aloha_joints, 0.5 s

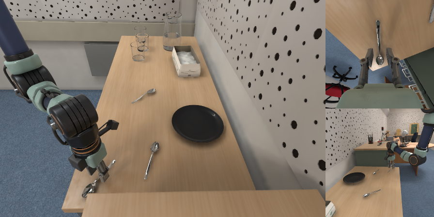R joints 46 5 105 0 -111 -107, 255 -263 767, 0 0 -100, 87 -48 0, 35. Torso joints 235. Base. Camera 424 -544 1274, 4 74 -67, 100 -3 2
[0.800, 0.096, 1.832, -0.001, -1.931, -1.866, 0.36, 0.235, 0.000, 0.000, 0.000]

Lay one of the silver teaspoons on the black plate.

[0.807, 0.086, 1.783, -0.001, -1.872, -1.873, 0.28, 0.235, 0.000, 0.000, 0.000]
